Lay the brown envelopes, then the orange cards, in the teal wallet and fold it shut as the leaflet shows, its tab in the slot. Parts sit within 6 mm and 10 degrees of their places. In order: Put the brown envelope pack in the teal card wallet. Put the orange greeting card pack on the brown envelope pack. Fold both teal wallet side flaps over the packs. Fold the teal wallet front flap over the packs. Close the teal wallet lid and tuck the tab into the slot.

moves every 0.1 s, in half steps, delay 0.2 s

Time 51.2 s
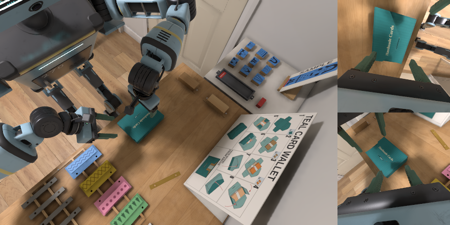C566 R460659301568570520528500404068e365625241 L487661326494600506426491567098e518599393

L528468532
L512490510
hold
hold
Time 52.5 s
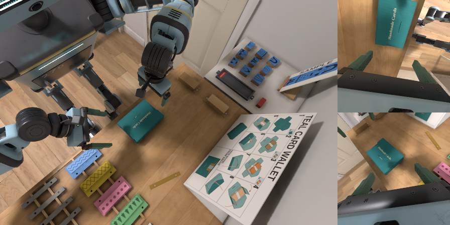C566 R457656298568571520528500404110e358621241 L495652334494600506426491567110e520596405

done
